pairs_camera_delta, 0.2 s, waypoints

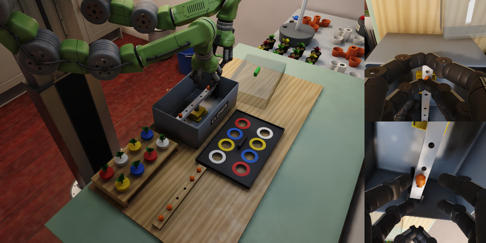R 94 -157 1049, 14 45 88, -94 -21 26, 30, tips 18 -23 146, 18 23 147, -18 23 147, -18 -23 147. L 140 -220 1088, -9 82 57, 82 39 -43, 0, tips 18 5 145, 18 -6 145, -18 -5 146, -18 5 146. Base. Camera 774, -3 -71 -71

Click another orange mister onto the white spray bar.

R: position x=+14 y=-15 z=+13 rotation rx=+3.3 ry=-0.7 rz=-2.7 grip=+1 thumb thumb_x=+0 thumb_y=+0 thumb_z=+0 index index_x=+0 index_y=+1 index_z=+0 middle middle_x=+0 middle_y=+0 middle_z=+0 ring ring_x=+0 ring_y=+0 ring_z=+0 | L: position x=+23 y=-32 z=+24 rotation rx=+0.4 ry=+0.1 rz=-0.1 thumb thumb_x=+0 thumb_y=+2 thumb_z=+0 index index_x=+0 index_y=-2 index_z=+1 middle middle_x=+0 middle_y=+2 middle_z=-1 ring ring_x=+0 ring_y=-1 ring_z=-1 | base forward=+0 left=+0 turn_left=+0.0
